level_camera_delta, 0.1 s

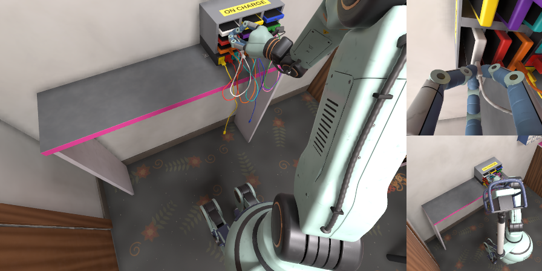R 111 397 613, -61 20 77, -19 90 -39, 3, tips 0 -3 145, 7 13 147, -10 4 146. Base. Head -25 62. Camera 1389, 0 88 47, 100 0 0

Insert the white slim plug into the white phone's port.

R500500500500500500503t500495498i504500499m491506500 B500500500 E501499
